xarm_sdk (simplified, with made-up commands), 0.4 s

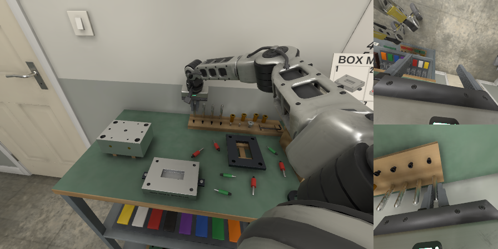R 574 -492 69, 20 -22 -95, 73 68 0, 11. L 335 260 223, 0 0 -100, 72 69 0, 110. Base. Head -40 36. Camera 107 -56 441, 62 -51 -59, -64 -77 0
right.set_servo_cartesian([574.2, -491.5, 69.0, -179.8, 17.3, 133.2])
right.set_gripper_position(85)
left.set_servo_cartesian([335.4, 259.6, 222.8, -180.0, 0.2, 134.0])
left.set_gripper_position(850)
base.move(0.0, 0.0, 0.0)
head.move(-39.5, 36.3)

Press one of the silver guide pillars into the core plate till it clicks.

right.set_servo_cartesian([574.5, -490.2, 88.1, -180.0, 17.2, 133.4])
right.set_gripper_position(1)
left.set_servo_cartesian([335.4, 259.6, 222.7, -180.0, 0.2, 134.0])
base.move(-0.1, 0.0, 0.0)
